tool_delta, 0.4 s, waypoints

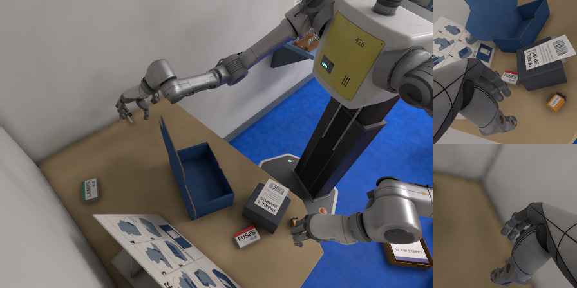R -289 685 701, -9 100 1, -99 -9 7, 64, tips 12 11 134, 25 91 135, 6 91 135, -12 92 131. L 289 687 245, 0 100 1, 98 0 -20, 36, tips 14 -25 134, 25 -77 135, 6 -77 135, -12 -77 131. Base. Camera 814, 3 77 64, 100 -4 0

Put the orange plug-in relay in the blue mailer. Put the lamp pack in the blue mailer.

R499503502500500500501t500500500i500500500m500500500r500500500 L501498500500500500499t500501500i500501500m500500500r500500500 B561421596
